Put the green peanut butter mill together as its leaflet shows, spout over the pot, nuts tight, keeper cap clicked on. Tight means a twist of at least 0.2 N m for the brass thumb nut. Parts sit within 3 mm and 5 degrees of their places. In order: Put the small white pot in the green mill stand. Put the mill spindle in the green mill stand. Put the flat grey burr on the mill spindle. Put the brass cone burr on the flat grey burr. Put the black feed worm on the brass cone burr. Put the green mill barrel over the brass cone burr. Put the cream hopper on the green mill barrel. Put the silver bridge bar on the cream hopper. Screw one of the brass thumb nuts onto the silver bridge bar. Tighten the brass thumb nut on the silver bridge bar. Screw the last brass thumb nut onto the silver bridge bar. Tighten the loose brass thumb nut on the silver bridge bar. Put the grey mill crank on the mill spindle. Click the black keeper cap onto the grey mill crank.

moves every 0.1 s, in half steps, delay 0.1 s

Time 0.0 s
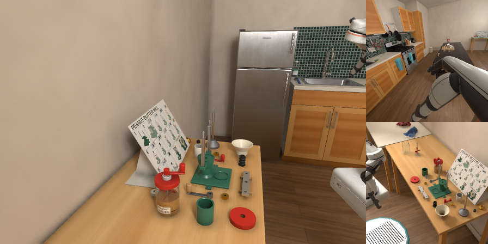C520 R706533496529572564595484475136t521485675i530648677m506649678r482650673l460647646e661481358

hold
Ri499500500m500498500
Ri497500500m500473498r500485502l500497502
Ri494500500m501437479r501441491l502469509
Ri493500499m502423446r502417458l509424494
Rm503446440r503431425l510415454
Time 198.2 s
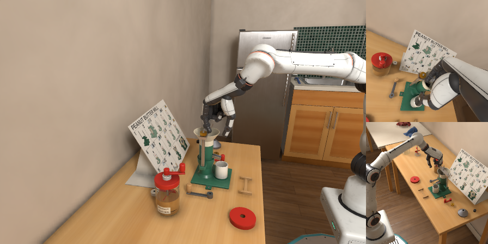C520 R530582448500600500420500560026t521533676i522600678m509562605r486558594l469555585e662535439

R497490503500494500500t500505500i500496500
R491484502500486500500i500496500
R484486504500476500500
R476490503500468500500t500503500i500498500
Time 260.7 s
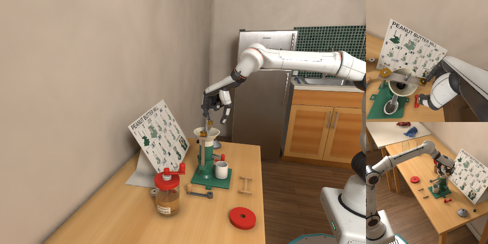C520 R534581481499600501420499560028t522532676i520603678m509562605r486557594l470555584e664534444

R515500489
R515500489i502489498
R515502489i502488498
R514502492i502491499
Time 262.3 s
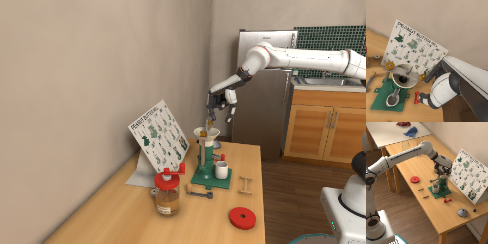C520 R538580479500600501415499553021t522537676i522597678m509562605r486557594l470555584e669533443

R470492503499466501500t501519496i502484496m500500495r500500496l501501497
R466494501499464501500t502525493i503480494r500500496l501501496
R470492506499464501500t499493501i499507501m500500502r500500502l500500502
R474492505499464501500i498515504m500500503r500500503l500500503
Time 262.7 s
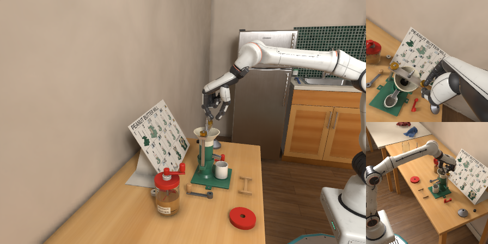C520 R532578480501600501405501530000t523556672i524578673m509562600r486557590l470556581e663535446

R479498506499464501500m500500503
R484504504499464501500t500495501m500500502l500500501
R491514502499466501500
R497520500499468501500
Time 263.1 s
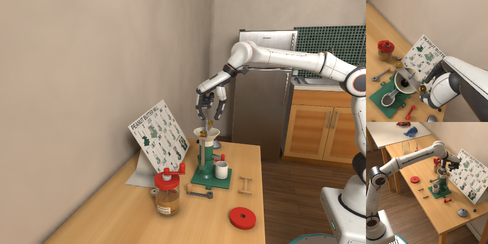C520 R527579481501600501400501502019t521538676i522595678m509562605r486557593l470556585e655537450

R501518501499476501500
R503510500499484501500
R503504500
R504502502
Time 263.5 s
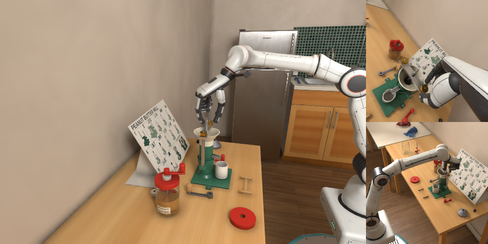C520 R526583481500600501401501485019t521538676i522595678m509562606r486557593l470556585e653538453

hold
R503498500
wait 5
R503496500t500504500i499496500
R503496497
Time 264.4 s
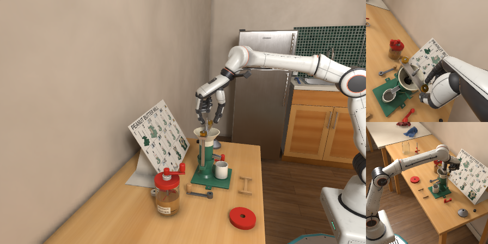C520 R527583481500600500401500486019t521538676i522595678m509562606r486557593l470556585e653538453

Rt500504500i500496500
Rt500504500i501495500
Rt500499500
Ri500495500
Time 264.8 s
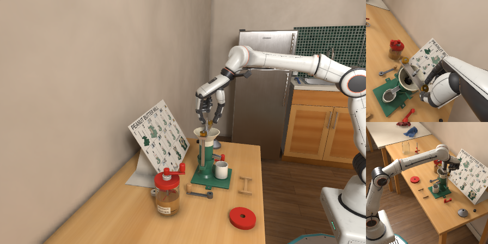C520 R527583481500600500401500486013t521541677i522591678m509562606r486557593l470556585e653538453

Ri500496500
Rt500501500i499500500
R503498500500502500500t501511498i501491497m500500497r500500498l501500498
R504498502500514500500t501516496i502486495m500499495r500500496l501500496
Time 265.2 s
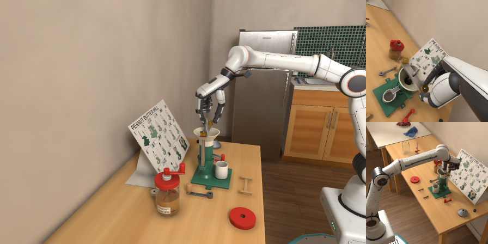C520 R527583481500600500401500486012t521540676i522587678m509562606r486557593l470556585e653538452

R504498502500530500500r500500496
R503498500500536500500t502516496i503484495m500500495r500500496l501501496
R503496500500538500500t503518495i503481494m500500495r500500496l501501496
R503496503501538501500t505522494i504478493r500500496
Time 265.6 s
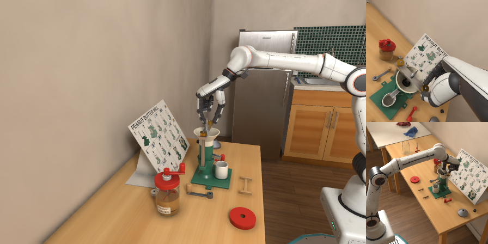C520 R527583480501600499400501508009t519543676i523586678m509562599r486557588l470557580e656537450

R504498502503534500500t506525492i503476491m500500496r499501496l500501497
R503496500503522500500t507528491i504473489m500500496r499501496l500501497
Rt507530490i504470488m500500496r500501496l500501497
Rm500500496r500501497l500501497
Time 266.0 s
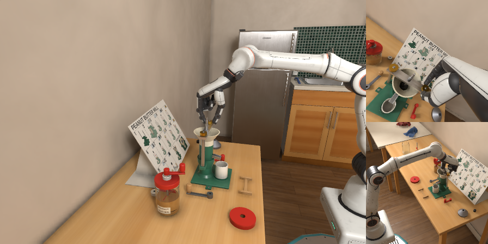C520 R526583481500600500404500528008t519544676i522585678m509562594r486558583l470558575e658536448

Rm500501497r500502498
Rt508531489m500501497r499502498l500501498
hold
Rm500502498r499502499
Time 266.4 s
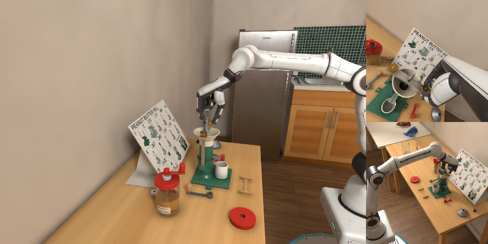C520 R526583481500600500404500527008t519544676i522585678m510563590r486559580l469559573e658536448

hold
R504498502500504500500
R504498502500518500500
R504498502500528500500
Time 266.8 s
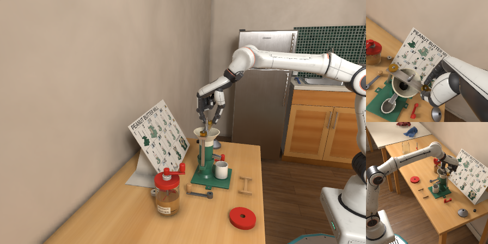C520 R527583481500600500405500530009t519544676i522586678m510564588r485561580l469559572e658536448

R504496502500520500500
R503496500501508499500
hold
hold
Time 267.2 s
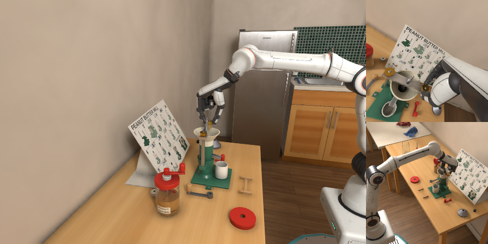C520 R526583481500600500409500541009t519544676i522586678m510564588r485561580l469559572e658536447

R504498502t508530490i505471488
hold
hold
R504498502500518500500
R504498502500530500500
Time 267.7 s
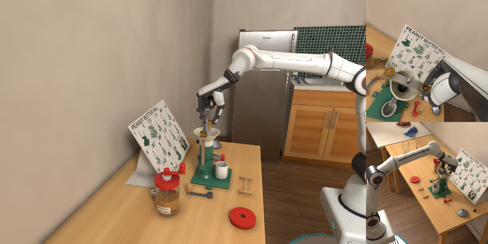C520 R527583481500600500409500541009t520544676i522586678m510564588r485561580l469559572e658536447

R503498500500522500500
hold
hold
hold
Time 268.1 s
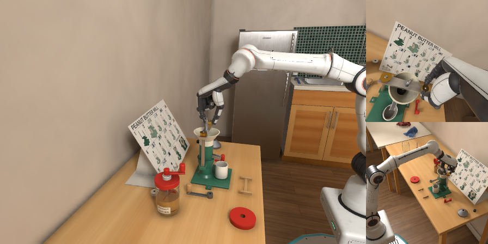C520 R526583481500600500415500553009t520544676i522586678m510564588r485561580l469559572e657536446

Rt509530489
hold
hold
R506498500499518499500
R506498500500530500500
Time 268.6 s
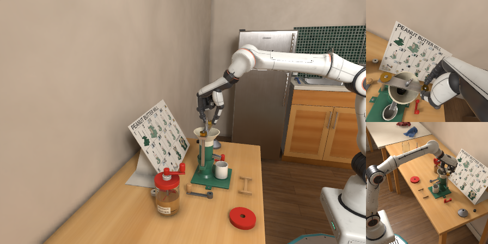C520 R527583481500600500415500553009t520544676i522586678m510564589r485561580l469559572e657536446

R504496499500522500500
hold
hold
hold
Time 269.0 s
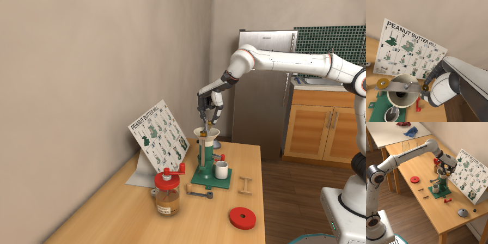C520 R527583481500600500424500565009t521545676i522586678m510564589r485561580l469559572e656537445

hold
R503498500500518500500
R503498500500532500500
R504496499501522499500
R504496499500508497500
